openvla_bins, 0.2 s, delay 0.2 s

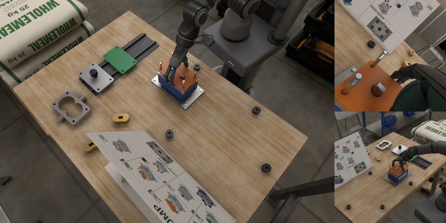R 42 -142 807, 9 46 88, -69 67 -28, 81, tips 11 -10 103, 20 87 104, 2 86 104. Base. Camera 1603, -2 -44 -90

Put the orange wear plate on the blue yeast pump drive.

129 130 131 128 128 128 218 128 128 128 128 128 128 128 128 128 128 128 128
